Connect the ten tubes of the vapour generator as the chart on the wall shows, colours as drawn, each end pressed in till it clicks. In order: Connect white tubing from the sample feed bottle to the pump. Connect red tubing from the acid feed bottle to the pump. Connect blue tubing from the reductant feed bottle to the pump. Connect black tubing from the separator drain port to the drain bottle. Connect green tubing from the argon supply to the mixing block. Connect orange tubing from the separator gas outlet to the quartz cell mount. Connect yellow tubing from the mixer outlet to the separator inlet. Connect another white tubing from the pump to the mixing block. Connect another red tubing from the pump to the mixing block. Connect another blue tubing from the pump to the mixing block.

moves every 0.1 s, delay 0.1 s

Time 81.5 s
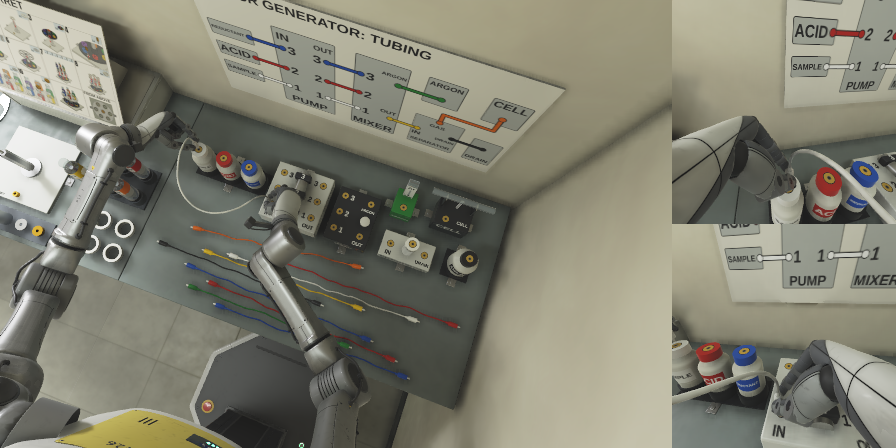C576 R462783338450582527547500588000t517538634i517561636m507548568r489547560e510741220 L412766372555582485474500403000t517461634i517438636m507451568r489453560e353730270

hold
hold
hold
hold
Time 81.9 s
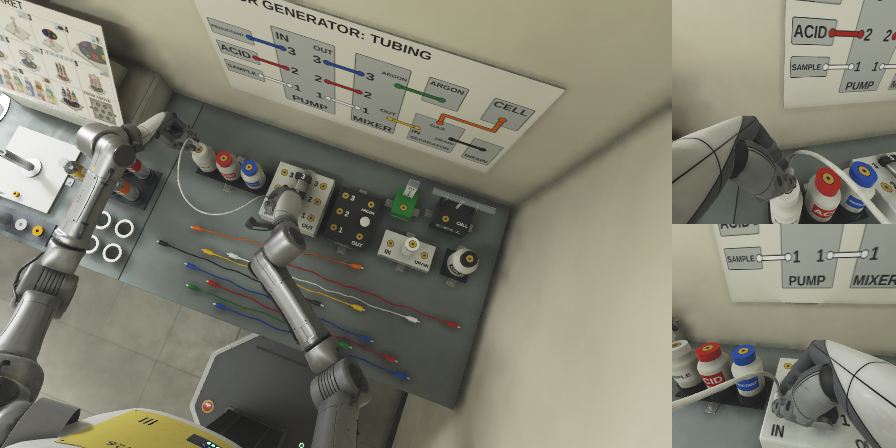C576 R462783338450582527547500588000t517538634i517561636m507548568r489547560e510741219 L412766372555582485474500403000t517461634i517438636m507451568r489453560e353730270

hold
hold
hold
R502500498499500500500 L500501499499500500500
R503501497498500500500 L499504499
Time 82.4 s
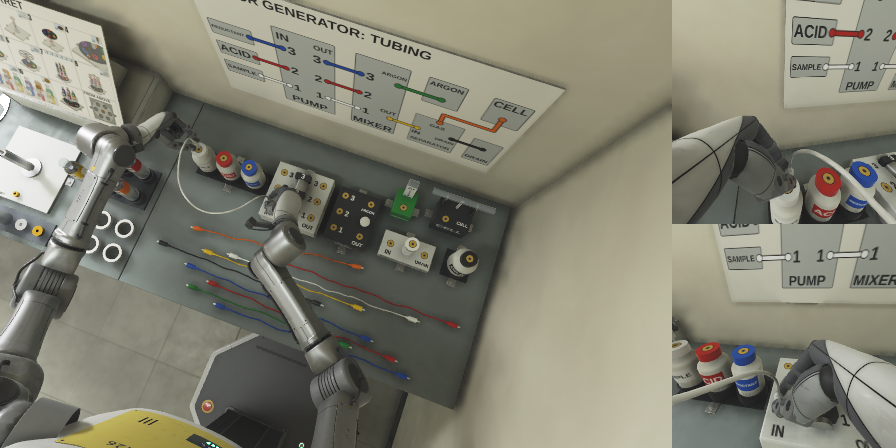C576 R463784338450582527547501588000t517538634i517561636m507548568r489547560e510741219 L412766372555582485474500403000t517461634i517438636m507451568r489453560e353730270

R502502498 L499504499
R501502498 L500503498
R500502498 L500503498
R501502498 L500502498
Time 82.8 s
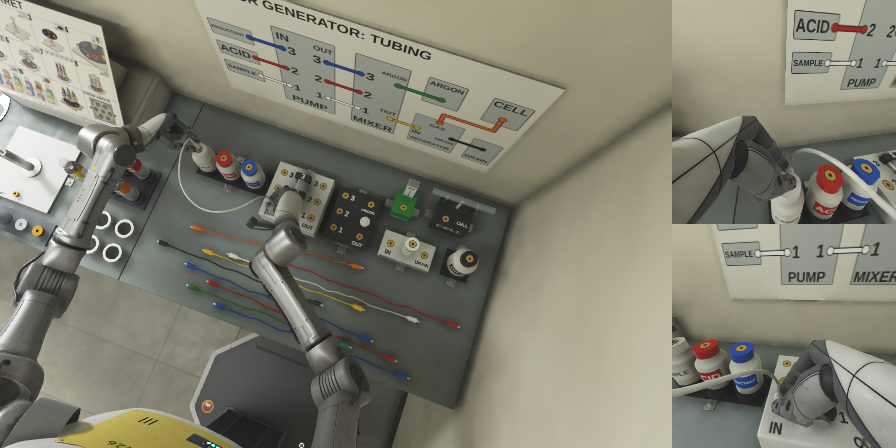C576 R463785337450583525547502588000t517538634i517561636m507548568r489547560e510741219 L411768372555582484474499403000t517461634i517438636m507451568r489453560e354730270

R501503499t504513496i502488496 L501503498
R501504499t504513496 L501504499
R500504499t504514495i502487495 L501503499t502485495i503516494
Rt504516494i502484494 Lt502483494i503519493
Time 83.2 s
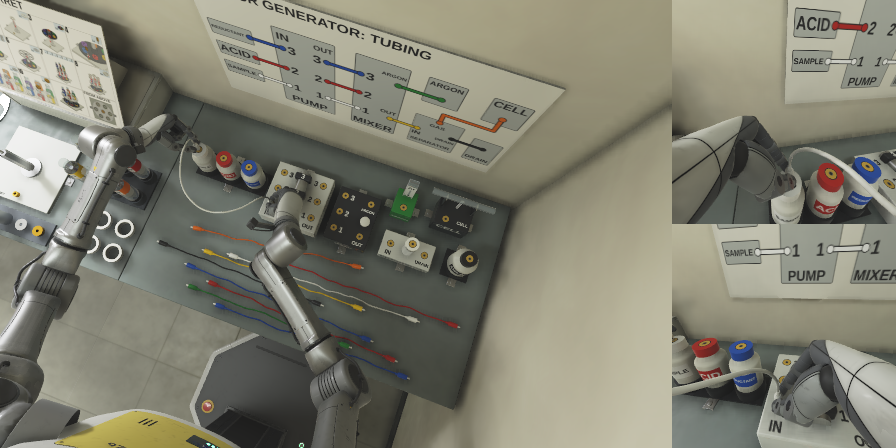C576 R463786337450582526547502588000t517539634i518562636m507548568r489547560e510741219 L411769372555582485474499403000t517461634i517438636m507451568r489453560e354730271

R501502499t504518493i502481493 Lt503481493i504521491
Rt504520493i503478492 Lt503478492i504523491
Rt505522492i505476491 L501502498t503476491i504525489
Rt505524491i505474489 Lt504475490i503526488
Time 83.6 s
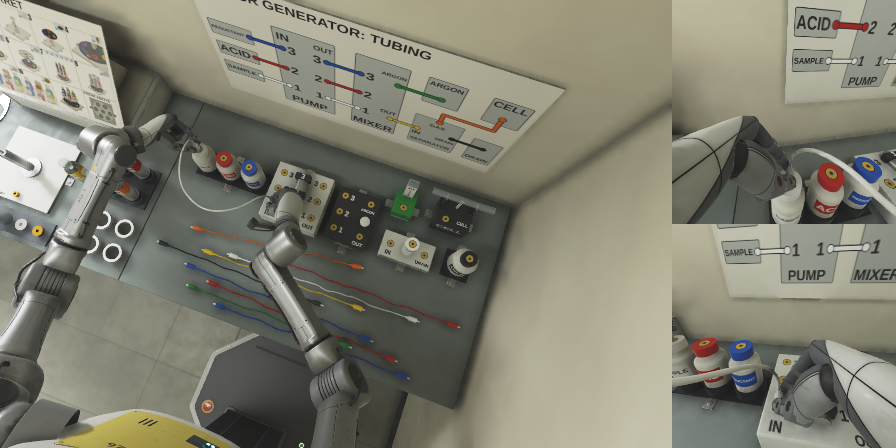C576 R463786337450582526547501588000t517540634i517562637m507548568r489547560e510741220 L411769372555582484474499403000t517461634i520439636m507451568r489453560e354730270

Lt504475490
Lt504475490
hold
hold
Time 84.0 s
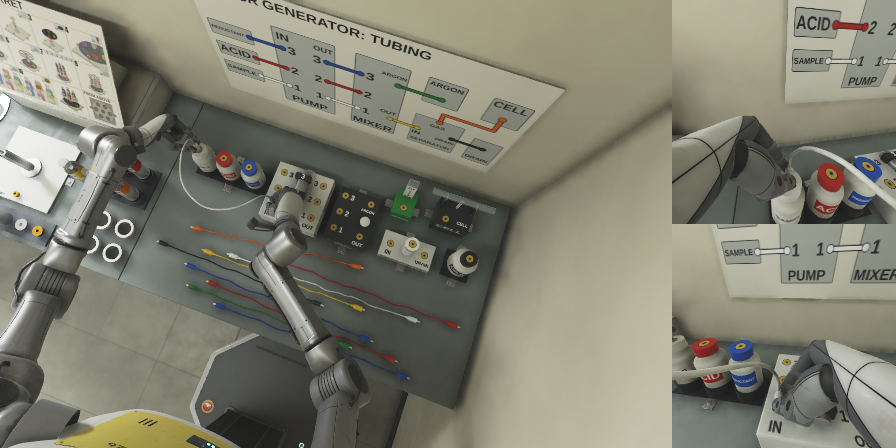C576 R463786337450582526547501588000t517540634i517562636m507548568r489547560e510741219 L411769372555582485474499403000t517461634i517439636m507451568r489453560e354730271

hold
hold
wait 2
R500503499t506531485i507466483 Lt505467485i507533483
R500505498t506533484i507465482 L501502498t505465483i507534481
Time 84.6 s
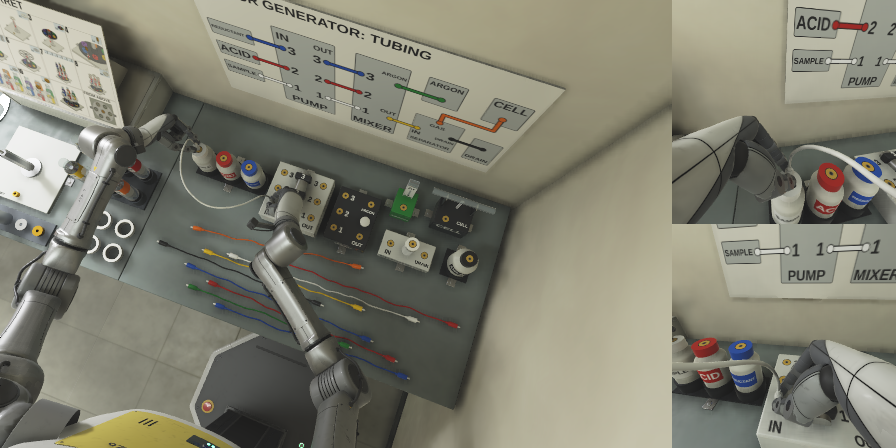C576 R463786337450582526547501588000t517540634i517562636m507548568r489547560e510741220 L411769372555582485474499403000t517461634i517439636m507451568r489453560e354730271

R500506498i507464481 L501504498t505465483i507535481
R501507498t506533484 L501505498t505465483
R501508499 L501507498t505465484
R500509499 L501508498t506466484
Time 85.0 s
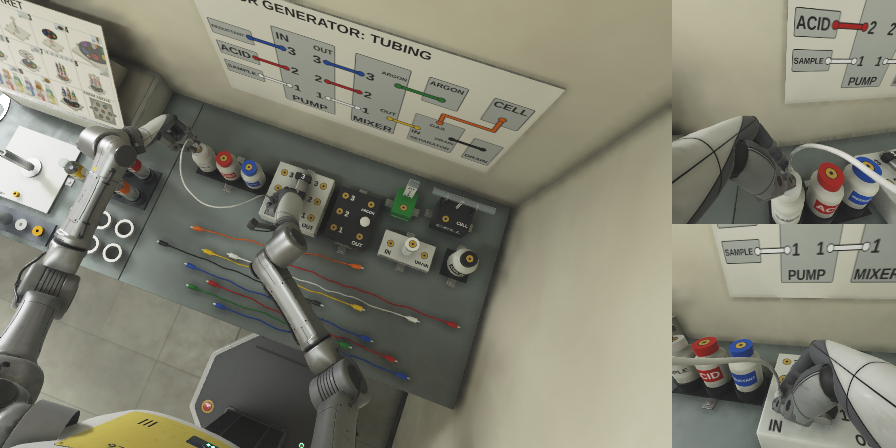C576 R463786337449582526547501588000t517541634i518562637m507548568r489547560e509741220 L411769372556582485474500403000t517460634i518439636m507451568r489453560e354730271

R500510499 L501508498t506465484
R501511499 L501509498t506465483
R501511498t504532485i507463480 L501510498t506465483
R500508499t504532485 Lt506465484
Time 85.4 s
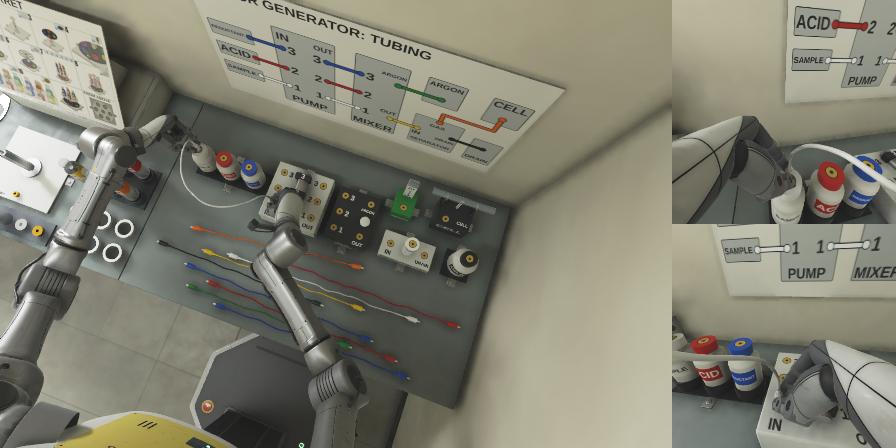C576 R463788337449582526547501588000t517541634i518562637m507548568r489547560e509741220 L411770372556582485474500403000t517460634i518439636m507451568r489453560e355730271

Rt504532485 Lt504465483
Rt504532484 Lt504465483
Rt504533484 L501506498t504465483
Rt504532484 Lt504465483
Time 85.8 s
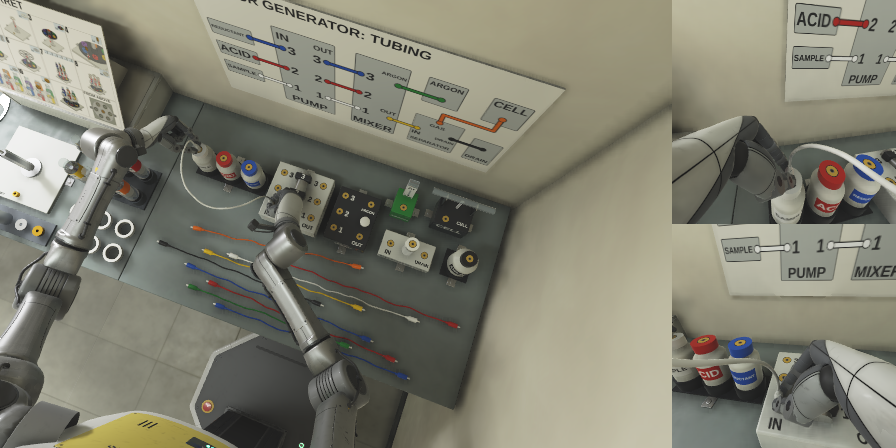C576 R463788337449582526547501588000t517540634i517561636m507548568r489547560e509741220 L411771372556582485474500403000t517460634i518439636m507451568r489453560e355730271

Rt504533484 Lt504465483
Rt504533484 Lt504465483
Rt504533484 Lt504465483
Rt504533484 Lt504465483
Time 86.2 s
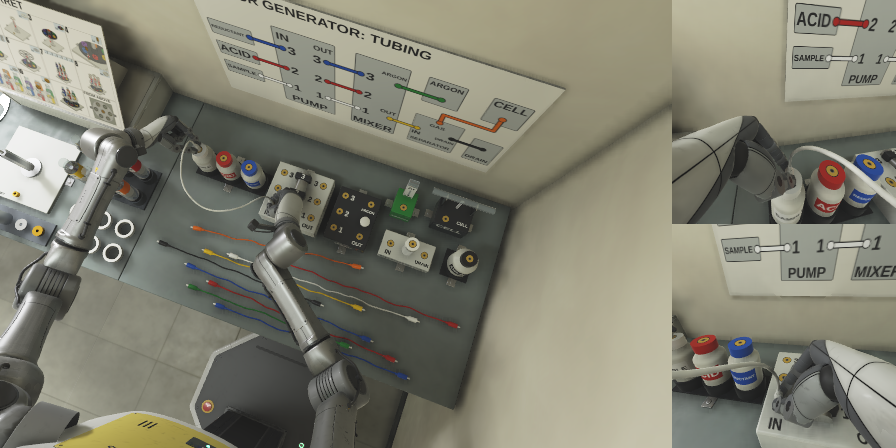C576 R463788337449582526547501588000t517540634i517561636m507548568r489547560e509741220 L411771372556582485474500403000t517460634i518439636m507451568r489453560e355730271

Rt504533484 L501505498t504465483
R500505499t504533484 L501502498t504465483
R500501499t504533484 L500500498t504465483
Rt504533484 L500499498t504465483
Rt503525490i505472487 Lt503473489i505528487
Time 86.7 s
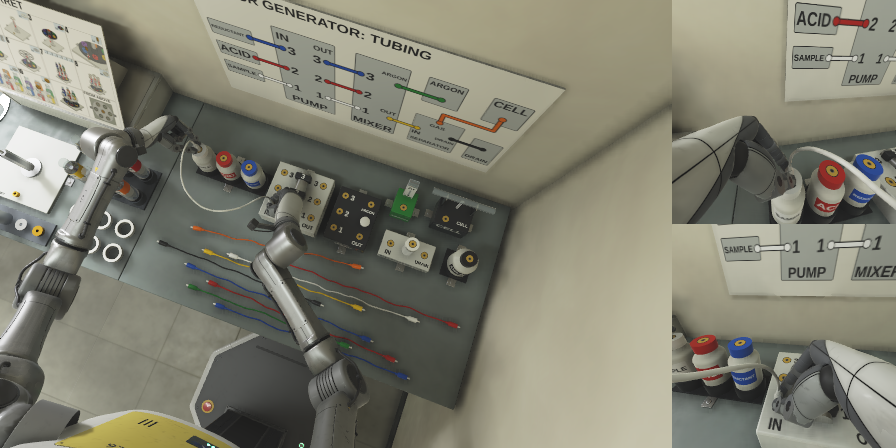C576 R463788337450582526547501588000t517540634i517561636m507548568r489547560e509741219 L411771372555582484474499403000t517460634i518439636m507451568r489453560e354730270

Rt501509497i502490497 Lt501490497i501510497
Rt500500499i500501500 L501500498t500501500i501500500
Rt500499500 Li501500500
Ri499501500 Lt500501500i500500499
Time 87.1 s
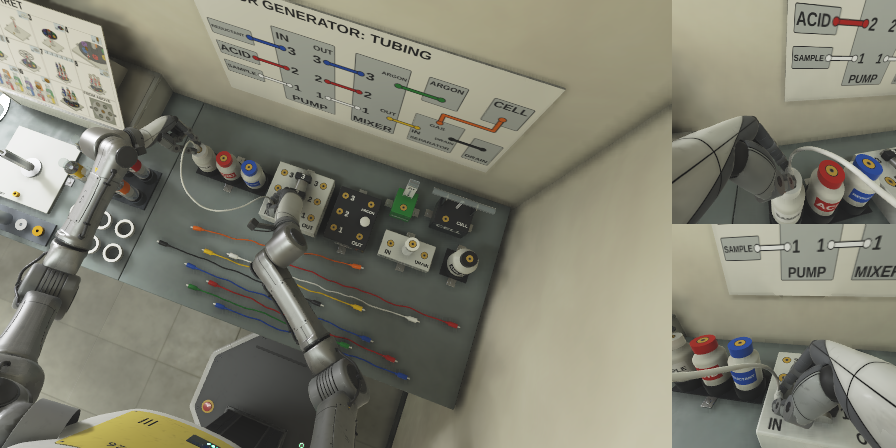C576 R463788337450583526547502588001t517538634i517563637m507548568r489547560e509741219 L411771372555582484474499403002t516462634i518437637m507451568r489453560e354730270

Rt500499500 Li500500499
Rt500498500i500502500 Lt500502499i500498499
Rt499494500i499507499m500499503r500498503 Lt499506499i499493499m500501503r500502503
Rt498490500i499511498m500500505r500499505 Lt498510499i498490499m500502505r500503507
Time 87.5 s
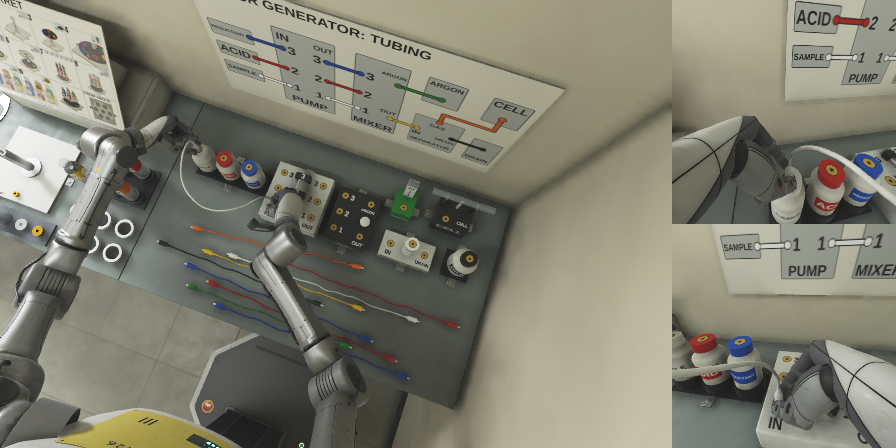C576 R463788337450583525547502588005t516535634i517565636m507548568r489546561e509741219 L411771372555582484474499403005t516464634i518435635m507452568r489453561e354730270

Rt499493500i499508499m500499508r500498510 Lt499507500i498492500m500501508r500503507
Rt500498500i500503500r500498509 Lt499503500i499497500m500500504r500502507
Rm500501504 Lm500500502
Ri500498500m500500502 Li500502500m500500502r500500503
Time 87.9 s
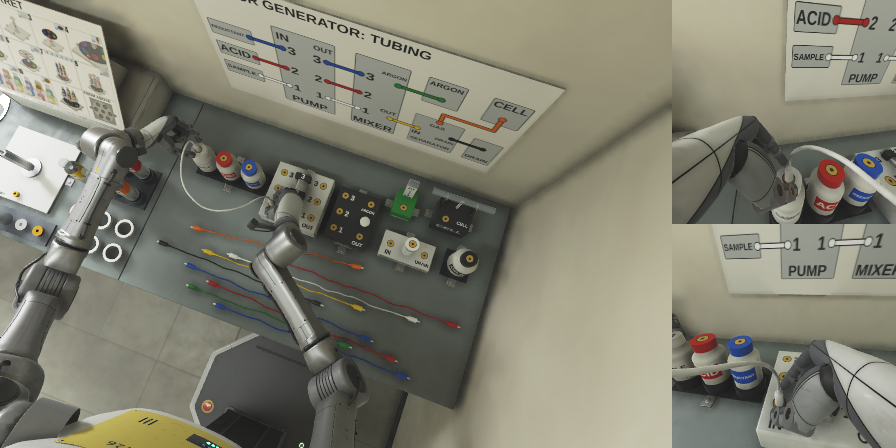C576 R463788337450583525547502588014t515530634i517573636m507548576r489543571e509741219 L411771372555582484474499403015t515471634i516427635m507453575r489457570e354730270

Rm500500502r500500501
Rm499500502 Lm500500502r500500501
Rm499500502 Lt500499501m500500502r500500501
Rm500500502 Lm500500502
R501498498 L499497499m500500502
R504493497 L494489501m500500502
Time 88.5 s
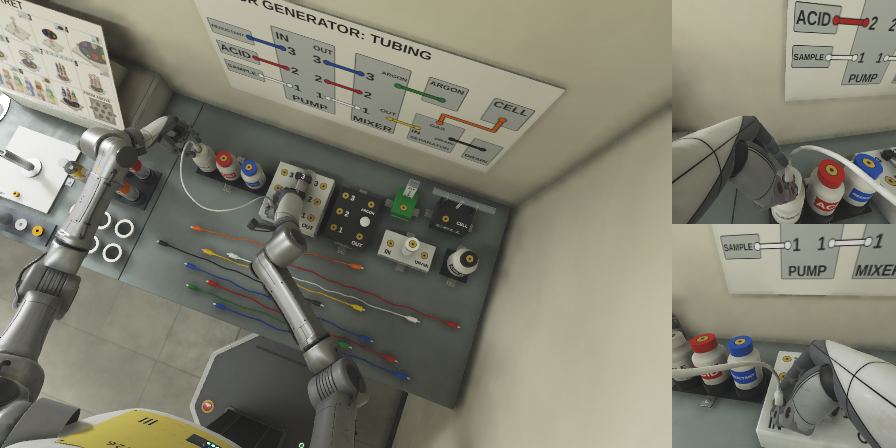C576 R463788337450583525547502588013t515530634i516572636m507547579r489543572e509741219 L411771372555582484474499403013t515470635i516428635m507454578r489457571e354730270

R508488495m500500501 L488478502m500499502
R511483492 L488465499
R511480489500500499500e517498497 L491457494501500501500
R509483483498500497500 L498453487501501503500
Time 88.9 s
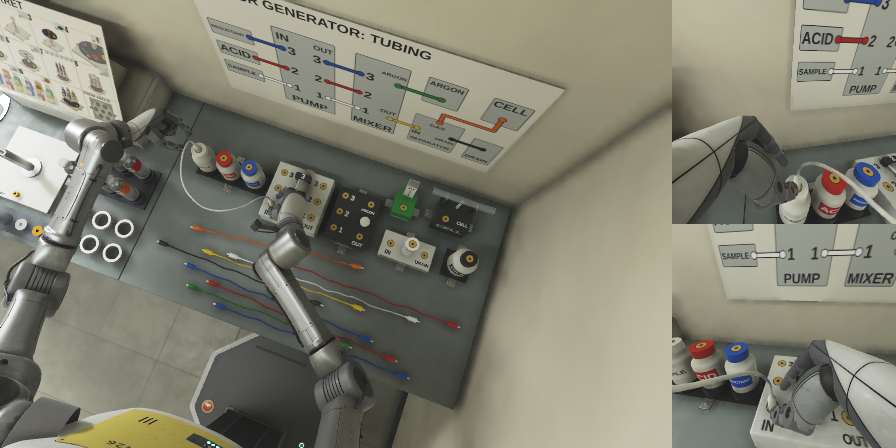C576 R467781334450583526548501588013t515530634i516572636m507547580r489543572e514741217 L406758372555582485474500403013t515470635i516428635m507453580r489457571e348727270

R506489476497499495500e516500493 L502453480501501504500t500498500i500501500
R504495472497499493500e514501491 L505461469502500506500t500496499i500502499
R502497470497499492500e510502489 L508471458502500509500t501491498i501507498m500500499r500500498
R501498470496499492500 L510480451502501510500t500499500i500499500m500500501r500500501
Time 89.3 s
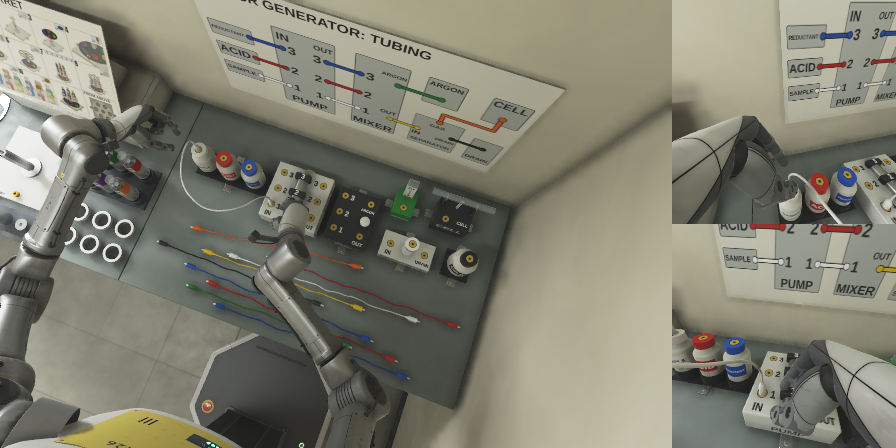C576 R469779323458588522547500588013t515530634i516572636m507547580r489543572e520742211 L408741360546588488474500403008t516466634i517431634m507453580r489457571e341726266

R502499470496499492500 L510486448503502510500t500496499i500503500m499500500r500500499
R502498471496499492500 L510491448503501511500t500492498i501507499m500500497r500499497
R502498470496499492500 L510494447503501511500t501488496i502513496r500500497e496508482
R502499470496499492500 L511498447503501511500t499506501i499497501m500500501r500500502e498509482
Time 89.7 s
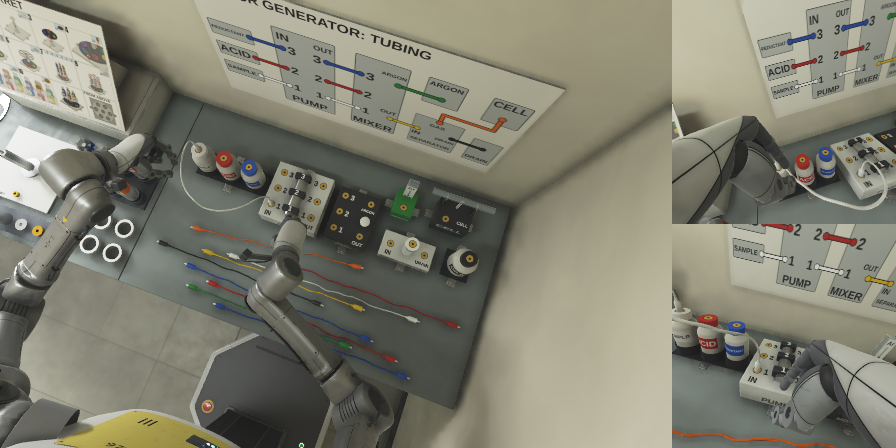C576 R470778310469594516546500589013t515530634i516572636m507547580r489543572e522744205 L411737338532595493473501404000t517458632i518438633m507453577r489456568e337729256

R502499470496499492500 L511504447503501511500e499508481
R502499470496499492500 L510514450502501511500e501509478
R501499470496499492500 L509524454502501510500e503512473
R501499470496499491500 L508532459502501509500
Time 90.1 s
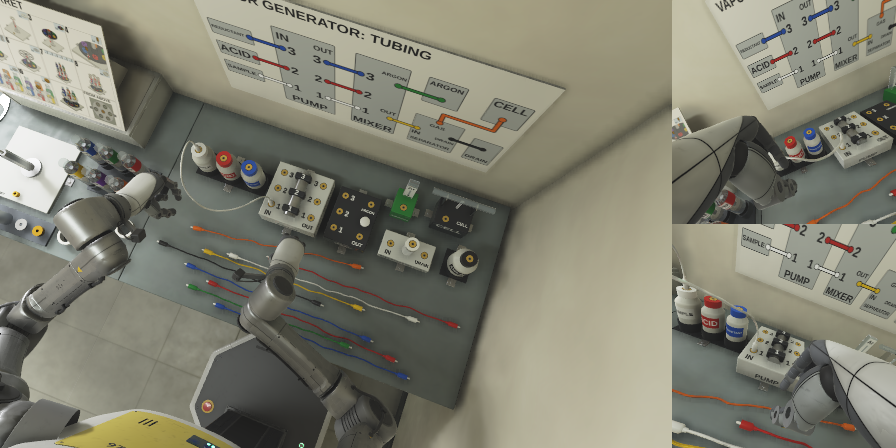C576 R471778298480597511545499589013t515530634i516572636m507547580r489543572e523745200 L414743318516599497473502404010t516468634i516431635m507453580r489456572e337733245

R502499470496499491500e502502492 L507538463501501508500
R502499471496499492500e503501492 L506541468501501507500
R502499471496499492500e501502491 L506543472502501506500
R501499471496499492500e499502491 L505543474502501505500
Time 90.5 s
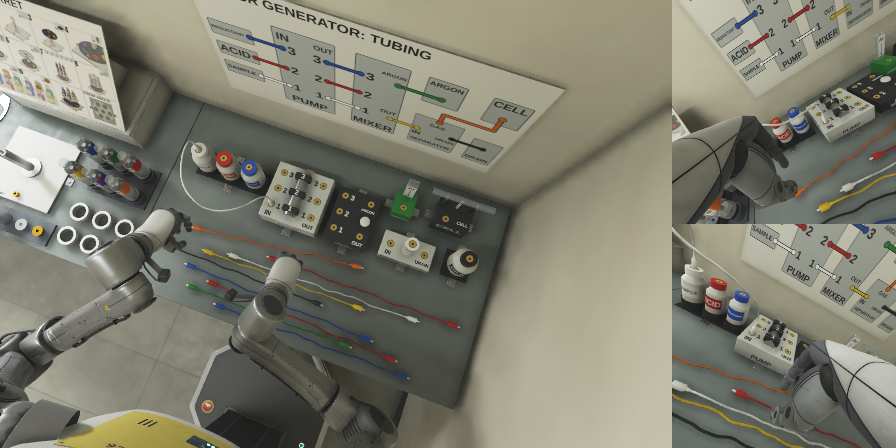C576 R473778285492600506544498590013t515530634i516572636m507547580r489543572e524746195 L416760304506600500472501404010t515468634i516431635m507453580r489456572e339738230

R502499472496499493500e499502492 L504541475501500505500
R501499476496500494500e499501493 L504536479501500504500
R501500481497500495500 L504529483501500503500
R501499490 L502516490
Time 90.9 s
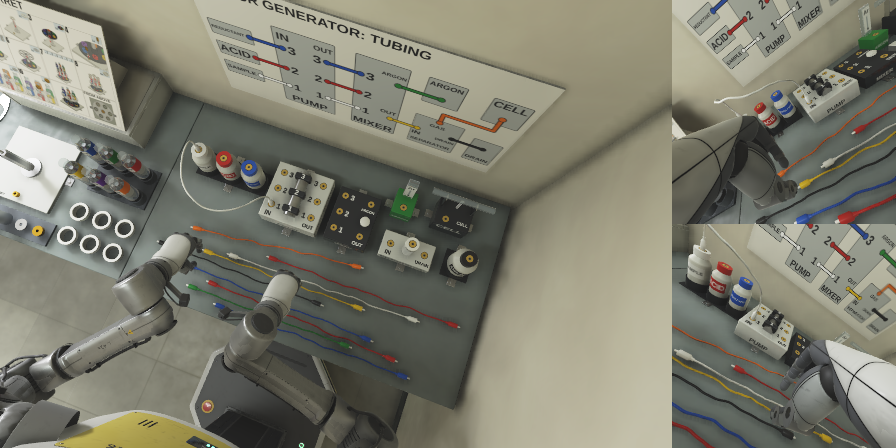C576 R474777275502600501543498590013t515530634i516572636m507547580r489543572e523747191 L418776295499600501471501404010t515468634i516431635m507453580r489456572e341740218

L500505496500500501500
R500500499
hold
R500499499500500499500 L501498499
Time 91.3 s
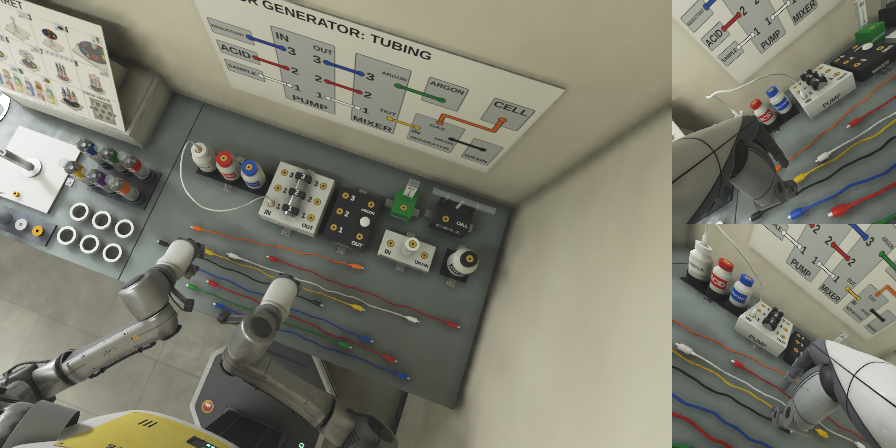C576 R474777274502600501543499590013t515530634i516572636m507547580r489543572e523747191 L418778294498600501471501404010t515468634i516431635m507453580r489456572e341741217

hold
R503500499
R516505503500500497500e502500495
R540513509500501491500e504501487
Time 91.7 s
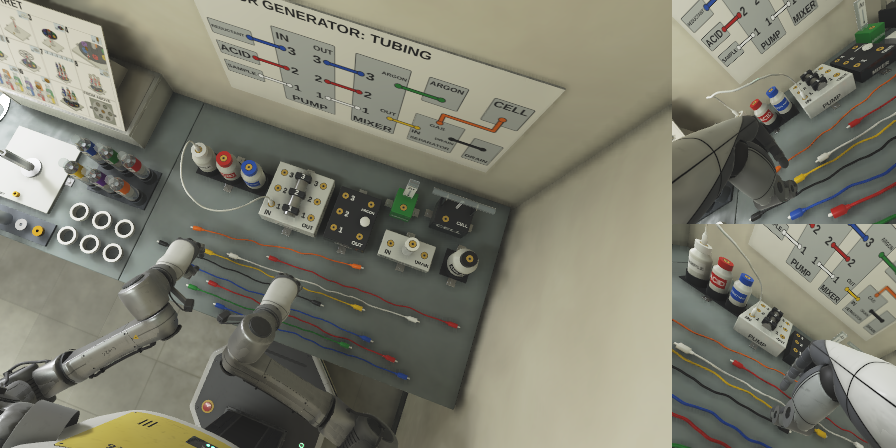C576 R477778275505600500543498590013t515530634i516572636m507547580r489543572e524747190 L418777294499600501471501404010t515468634i516431635m507453580r489456572e341741217

R570520511500502485500e508501478
R598526506498502479500e512499469
R621530495494501473500e513497463
R635529478490499469500e514496459
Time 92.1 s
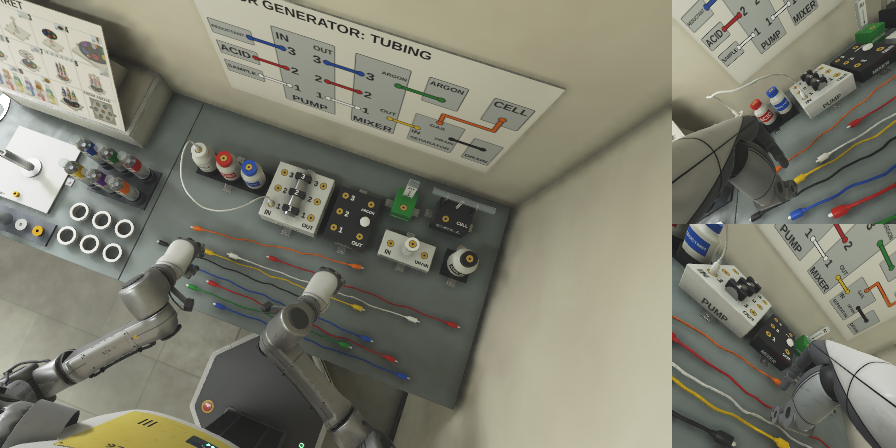C576 R517789277534594495543489590013t515530634i516572636m507547580r489543572e528747178 L418777294499600501471501404010t515468634i516431635m507453580r489456572e341741218

R638524462486498467500e514494457
R628516450482498469500e512493461
R608509447481498474500e510492467
R580504454484498480500e507493474
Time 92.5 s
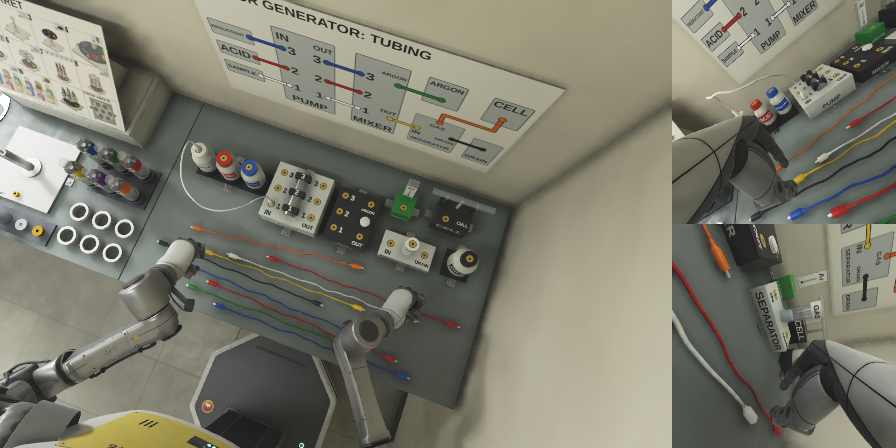C576 R572796258569568476536496593013t515530634i516572636m507547580r489543572e534744162 L418777294498600501471501404010t515468634i516431635m507453580r489456572e341741217

R547501470490498487500e504495484
R519499486496499494500e501498493
R504499496
hold
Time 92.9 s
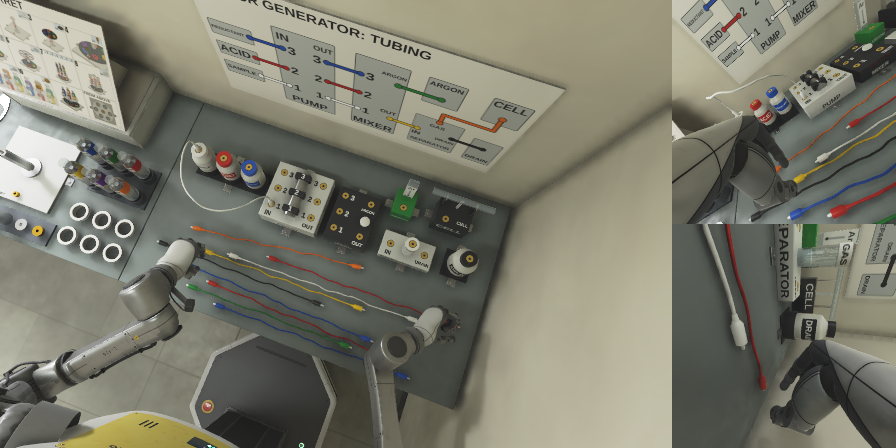C576 R585796250577558472534500594013t515530634i516572636m507547580r489543572e535743157 L418777294498600501471501404010t515468634i516431635m507453580r489456572e341741218

hold
hold
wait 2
R498499500
hold
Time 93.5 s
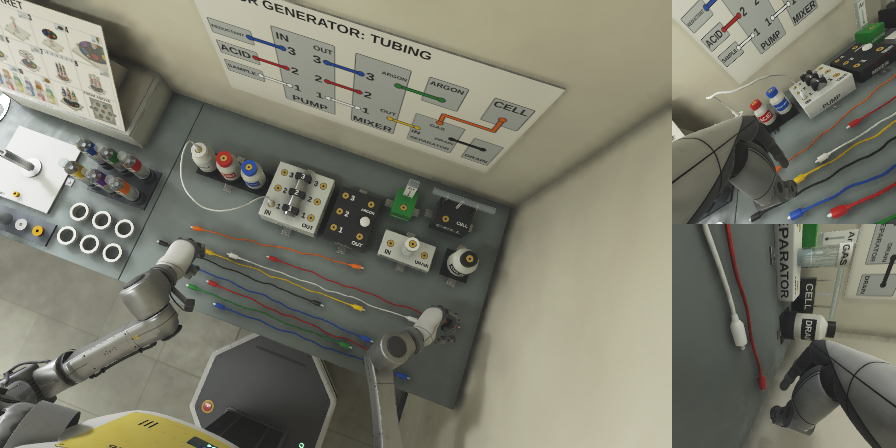C576 R585796251577557472535500594013t515530634i516572636m507547580r489543572e535743158 L418777294498600501471501404010t515468634i516431635m507453580r489456572e342741218

hold
hold
L500501499
L504506499499500502500
L511516499498501506500
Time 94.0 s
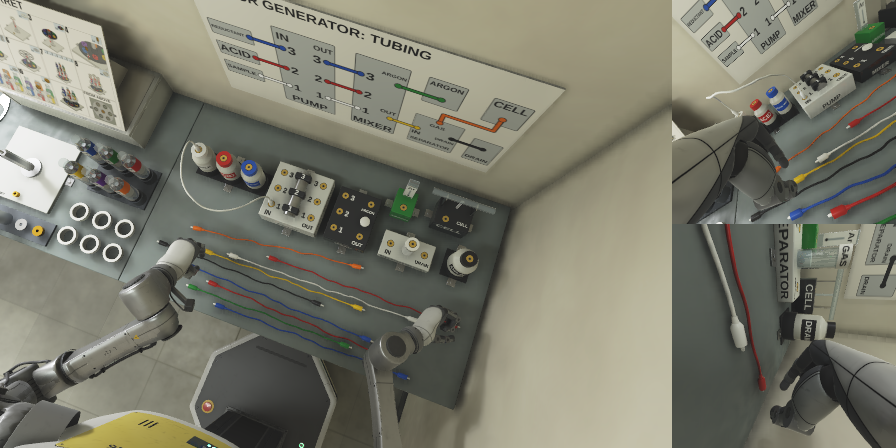C576 R585796251577557472534500594013t515530634i516572636m507547580r489543572e535743158 L418778294498600501471501404010t515468634i516431635m507453580r489456572e343741218

L520526499497501510500e526512519
L531532498496501515500e538515526
L539533497497502519500e550515531
L545528496499504522500e558512534
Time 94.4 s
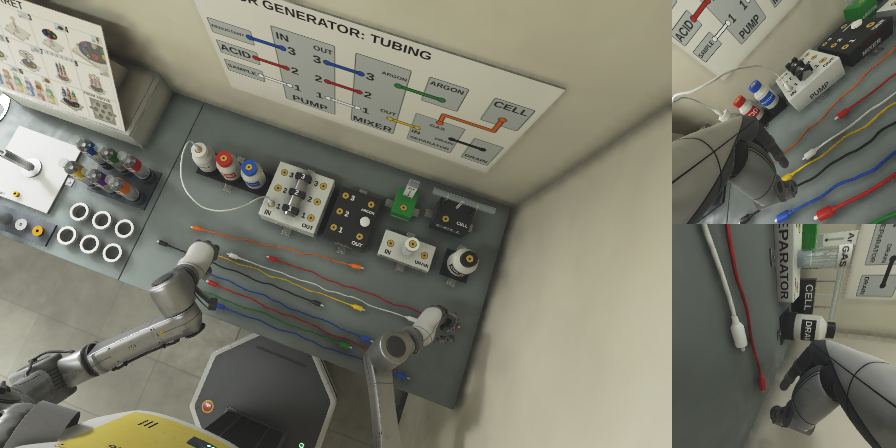C576 R585796251577557472534500594013t515530634i516572636m507547580r489543572e535743158 L428790294480598496471491405010t515468634i516431635m507453580r489456572e359747228

L548519496503505525500e564508536
L548507498507506527500e567503536
L546495500511506526500e566497533
L542485502514505523500e561492528
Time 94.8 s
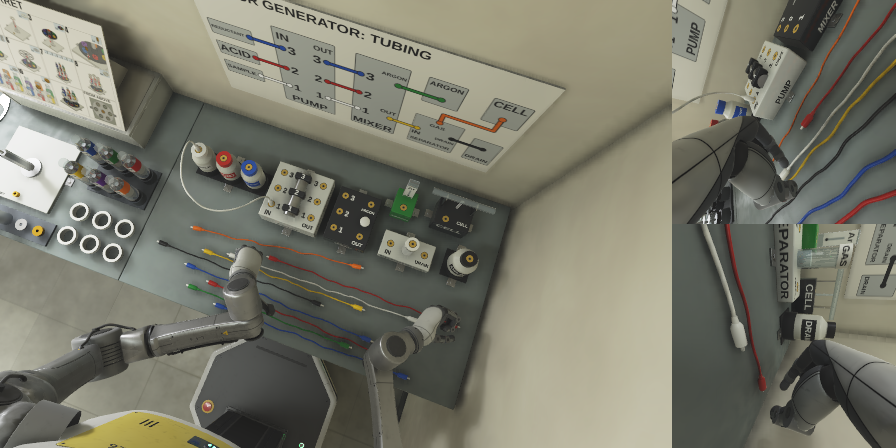C576 R585796251577558472534500594013t515530634i516572636m507547580r489543572e535743158 L447796293445583505469485406010t515468634i516431635m507453580r489456572e387749243

L535479503516504520500e553489523
L528477503515503516500e543489517
L519480502511502510500e531491511
L510488501507501505500e517494506
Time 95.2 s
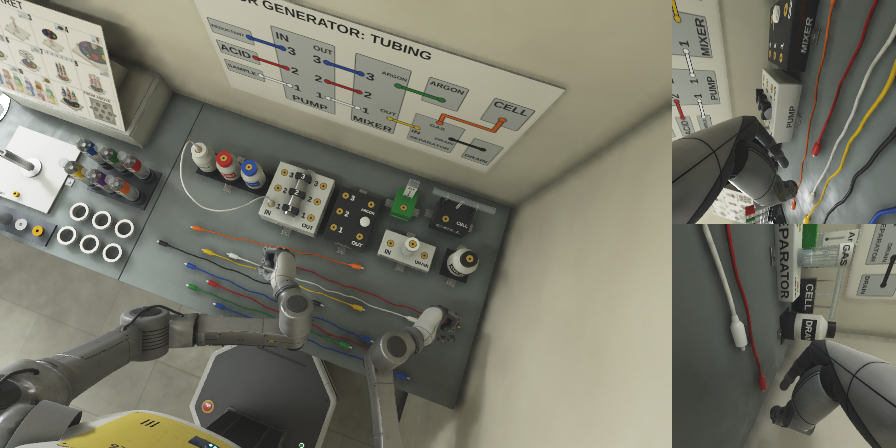C576 R585796251577558472534500594013t515530634i516572636m507547580r489543572e535743158 L461786296425561525466497406010t515468634i516431635m507453580r489456572e405744251

L503495500e507498503
hold
hold
hold
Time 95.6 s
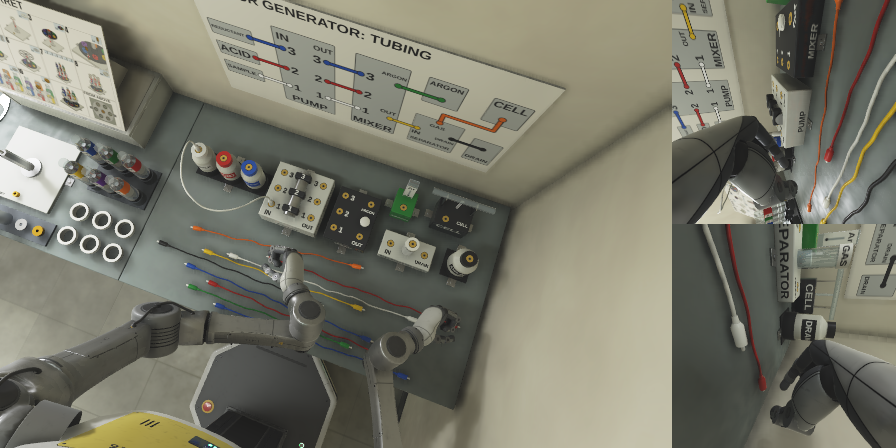C576 R585796251577558472534500594013t515530634i516572636m507547580r489543572e535743157 L463784296423557528466500406010t515468634i516431635m507453580r489456572e407744251

hold
hold
L498500500
L497500501
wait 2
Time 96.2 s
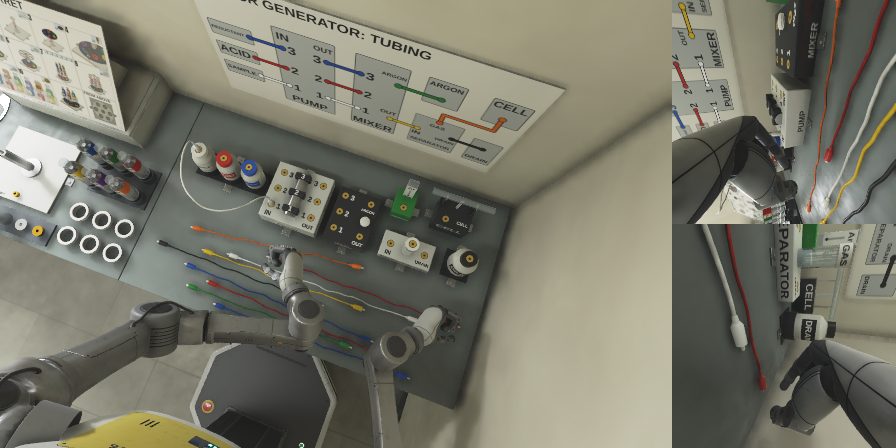C576 R585796251577558472534500594013t515530634i516572636m507547580r489543572e535743158 L462785296423558528466500406010t515468634i516431635m507453580r489456572e407744252

L499499499
hold
R499504499 L499511499
R499514500 L499532500500501501500
R499516500500501500500 L498540500
R499508500 L498534500
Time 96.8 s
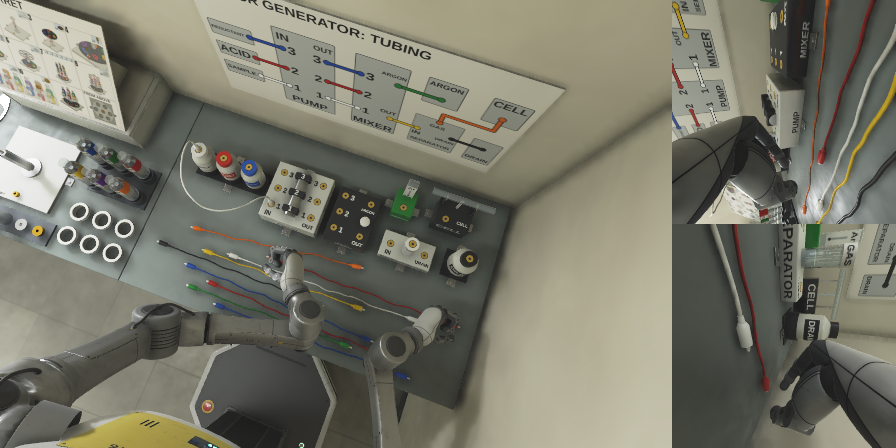C576 R585800251577557472535500594013t515530634i516572636m507547580r489543572e534744159 L462793297423556529465500406010t515468634i516431635m507453580r489456572e409744249

R499503499 L499523499
R499504499 L499514499
R498504498 L498507498
R497502496 L497502496
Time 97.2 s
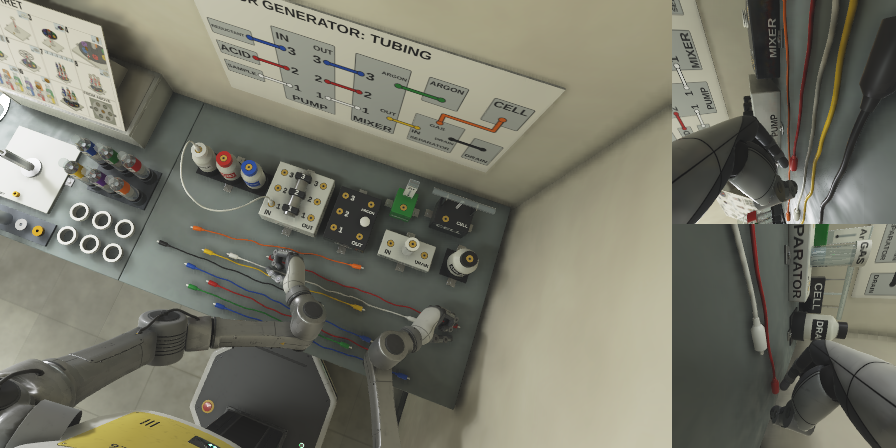C576 R585802251577557471535500594013t515530634i516572636m507547580r489543572e533744160 L462803296423556529465500406010t515468634i516431635m507453580r489456572e411744247

hold
R499500498 Li500501500
R500498500 L499499500
R500494500i501498500 L499495501i500502500
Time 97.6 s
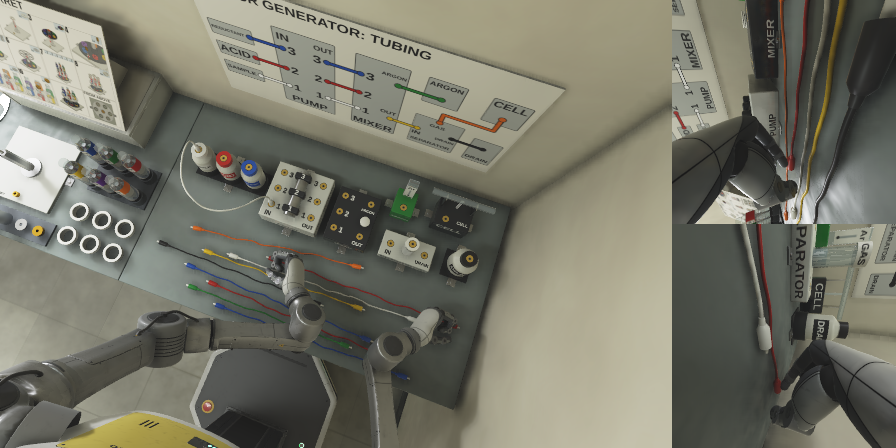C576 R584803250577557471535500594014t515530634i516573636m507547580r489543572e533744159 L462803296423557529465500406011t515468634i516429636m507453580r489456572e410745246

R501494505 L501494504
R501498512i500499500 L504498508e506495510
R501504513 L505503509e509493512
R501507509 L502507506e507494509
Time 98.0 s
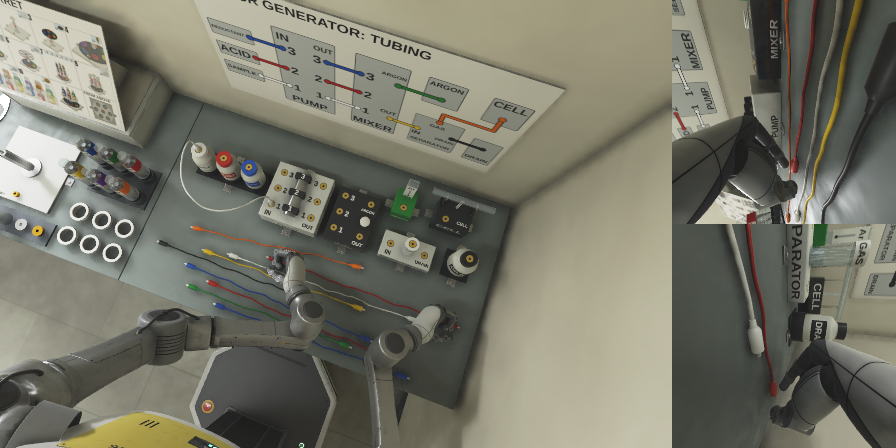C576 R585802253576558471535500594013t515530634i517571636m507547580r489543572e533744163 L464802298423557529465500406010t515468634i516431636m507453580r489456572e412743250

R500507503 L500507502e505496506
R499506499 L499507500e503497504
R499503499 L499504499500500499500e503498503
R499501499
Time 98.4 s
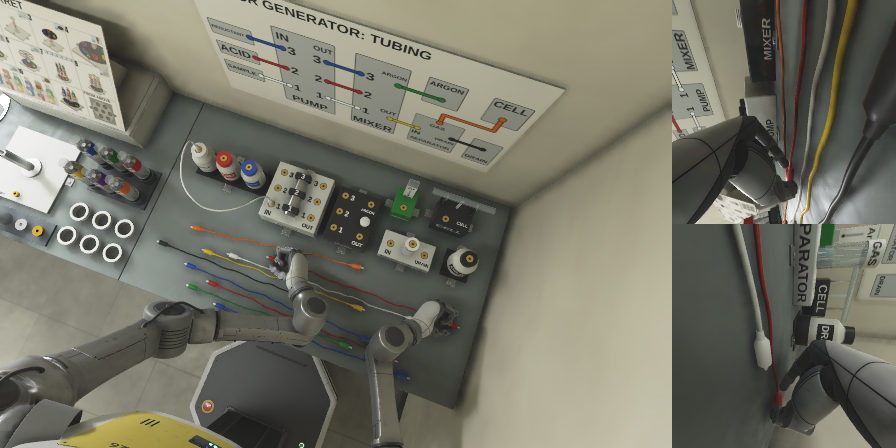C576 R586805255577557471535500594013t515530634i516571636m507547580r489543572e533744165 L464805299423557529465500406010t515468634i516431636m507453580r489456572e414742252

Ri500501500 L499501500i500500499
hold
hold
Ri500498500 Lt500499500i500501500
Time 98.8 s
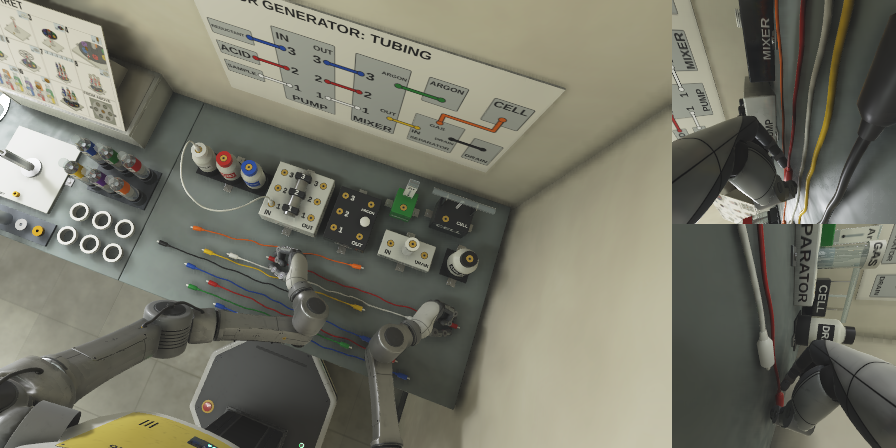C576 R586805255577557471535500594013t515530634i516572635m507547580r489543572e533744165 L464805299423557529465500406010t515469634i516431635m507453580r489456572e414742252

Rt501504500i501495500 Lt500496500i500503500
hold
Ri501494500 Lt501495500i501504500
Rt501503500i501493499 Lt501494500i501505500
Rt501504500i501492499 Lt501494500
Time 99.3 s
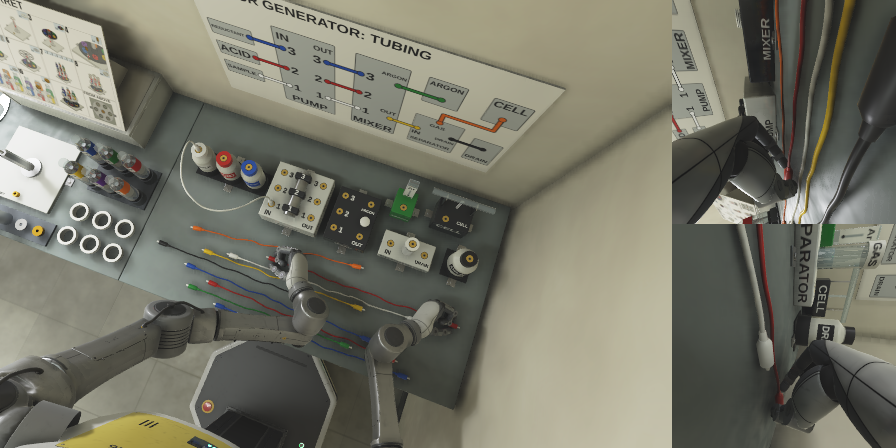C576 R586805255577557471535500594009t516533634i516570636m507547580r489543572e533744165 L464805299423557529465500406008t516467635i516432636m507453580r489456572e414742252

Ri501492499 Lt501493500i501506500
R499501499t501504500 Lt501492499i501507499
Rt501504500i501493499 Lt502491499i501507500
Rt501504500i501492499 Lt502491499i501507500
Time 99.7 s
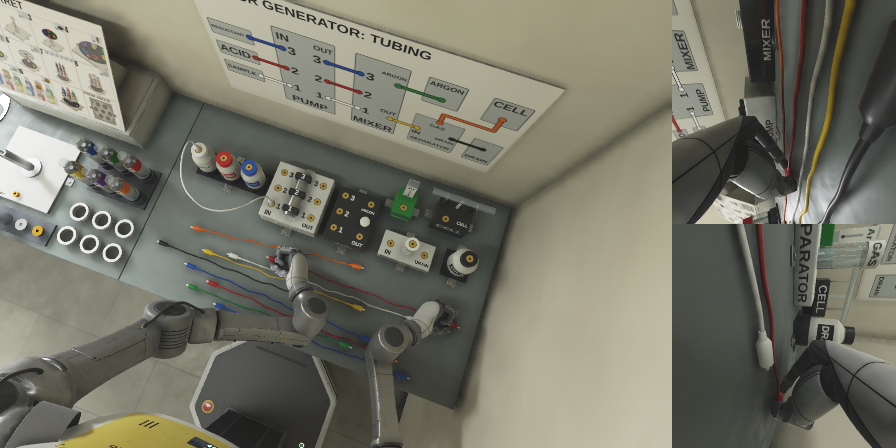C576 R586805255577557471535500594004t516536634i517566636m507547580r489543572e533744165 L464805299423557529465500406003t516464636i517437636m507453580r489456572e414742252

Rt501505500 Lt501492497i501505498r500500499
Rt501506500i501492499 Lt502483494i503514494m500500498r500500497
Rt500505498i501492497r500500499 Lt503474490i504522490m500500496
Rt502514495i503484494m500500497r500500497 Lt503473489i505525488r500500497
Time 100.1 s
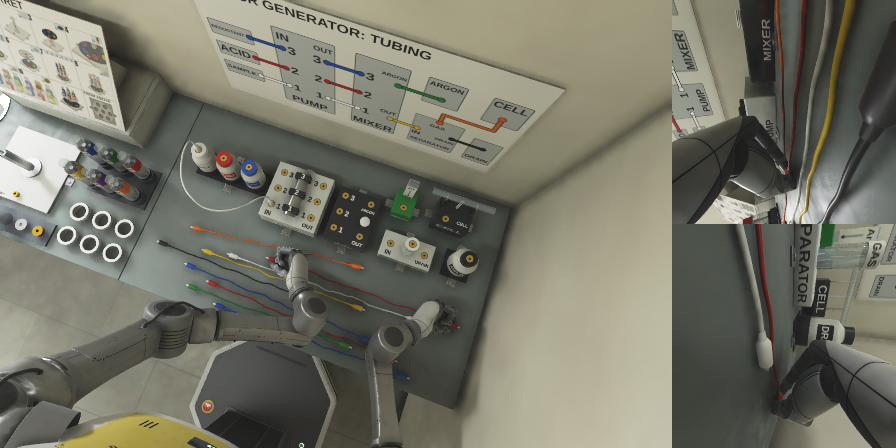C576 R585805255577557471535500594001t516537635i517563637m507547580r489543572e533745165 L464805299423557529465500406000t517461635i517438636m507453579r489456570e414742252

Rt503523490i505476489 Lt503473490i505525489m500500497r500500497
Rt503525490i505474489m500500496r500500497 Lt503473489m500500497r500500497
R499501499t502524491m500500497r500500497 L499501499t503473489m500500497r500500497
R499497499t502523491m500500497r500500497 L499497499t503473489m500500497r500500497
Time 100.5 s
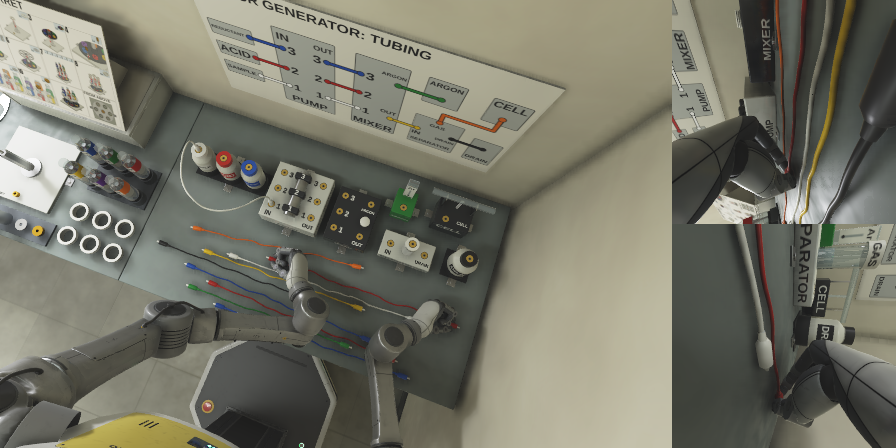C576 R586805255577557471535500594000t517539634i517561636m507547577r489543568e533745165 L464805299423557529465500406000t517461635i517439635m507452575r489456566e414742252

R498492499t502523491m500500497r500500497 L500492499t503474489m500500497r500499497
R498483500t502520492i504478490m500500497r500501497 L500484499t502477491i504521491m500500497r500499497
R497478500t501513496i503485495m500500497r500501497 L500479498t501484495i502514495m500500497r500499497
R497484499t501511497i502488496m500500497r500501497 L499485499t501486496i502513496m500500497
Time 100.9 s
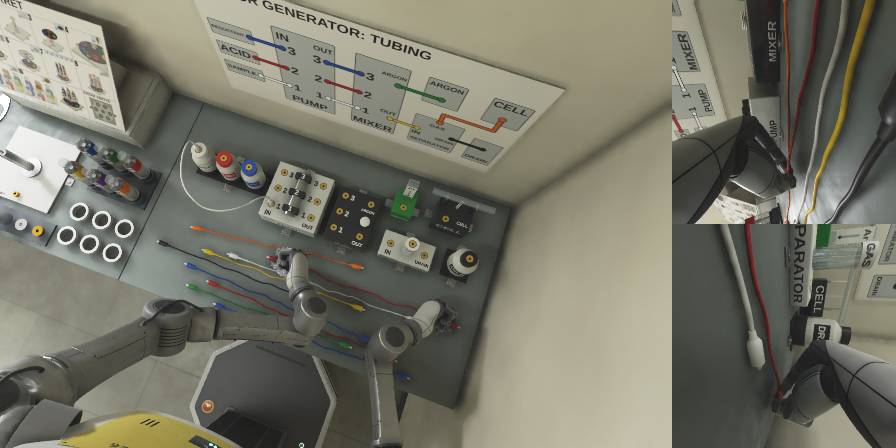C576 R585801255576558471535500594000t517539634i520561636m507547573r489544564e533744163 L465801299423557529465500406000t517461635i518438636m507452571r489455562e412742253

Rt501511497i499488496m500500497r500501497 Lt501487496i501512496m500499497r500499498
Rt501512496m500500497 Lt501487496r500498499
Rt502512496m500501497r500501498 Lt501487496i502513495
L499499499t501487496
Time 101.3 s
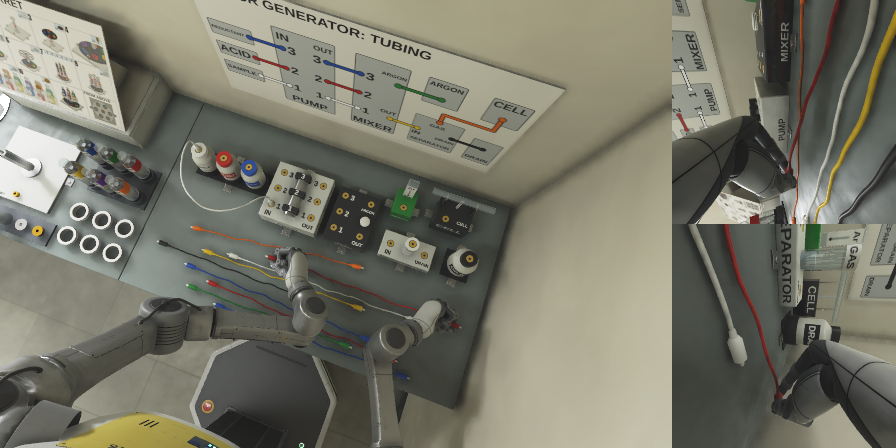C576 R585798255576558471535500594000t516538634i518561636m507548569r489545561e533744163 L465798299423557529465500406000t517461635i517438636m507451568r489454560e412742253

Lt501487496
Lt501487496
R498499500 Lt501487496
R498499500 Lt501487496
